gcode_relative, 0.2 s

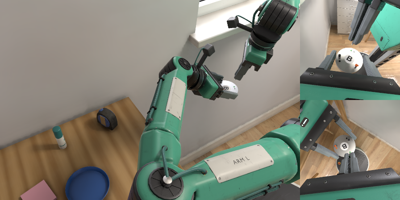R 347 178 1083, 18 13 -98, 59 -81 0, 4. L 360 210 1041, -23 -83 -51, -96 26 1, 74. Camera -17 772 1645, 56 -40 -73, -58 -81 0

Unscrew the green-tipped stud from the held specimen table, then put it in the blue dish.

T1 G91 G1 X3.8 Y11.8 Z-8.0 A6.0 B-7.2 C2.4 S0.0
T2 G91 G1 X1.5 Y33.9 Z-4.8 A-0.1 B0.0 C-11.0 S64.2
